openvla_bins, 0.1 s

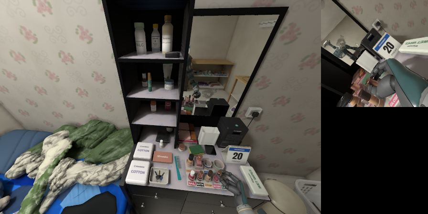R 325 363 576, -62 -36 70, 79 -31 53, 17, tips 15 28 124, 24 60 125, 6 61 125, -10 43 55, -22 42 50. Base. Head -15 34. Camera 978, 0 -83 -56

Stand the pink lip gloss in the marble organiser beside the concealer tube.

128 128 128 128 128 128 48 128 128 128 128 129 128 128 129 128 128 128 128 128 128 128 128 128 128 128 128
